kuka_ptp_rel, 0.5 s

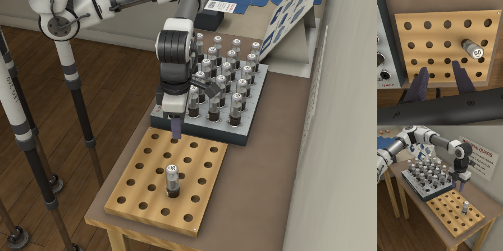R joints -29 102 83 111 76 92 88, 646 -210 173, 1 0 -100, 17 -99 0, 42. Torso joints 618. Base. Camera 879 -885 861, -21 69 -69, 96 28 -1

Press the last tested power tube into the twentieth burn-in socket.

PTP_REL {A1 11.06, A2 -1.39, A3 4.74, A4 -7.79, A5 2.85, A6 -2.56, A7 -5.46}
